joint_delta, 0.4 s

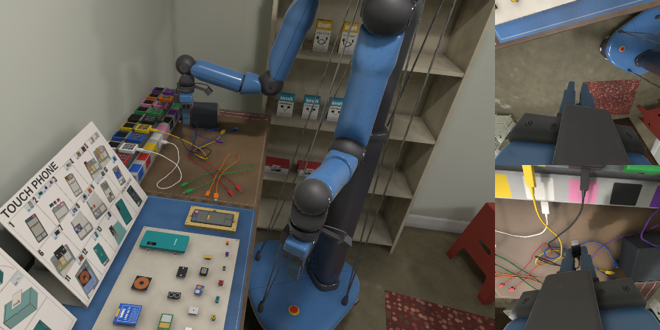R joints 18 8 96 1 -104 -10, 464 -341 106, 1 1 -100, -15 -99 -1, 15. L joints 46 0 106 0 -106 -92, 324 468 113, 0 0 -100, -72 -70 0, 13. Torso joints 831. Base. Camera 649 984 792, -27 -79 -55, -96 28 8

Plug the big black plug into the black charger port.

R602542384493571534485 L500500499500500500500 B500500500
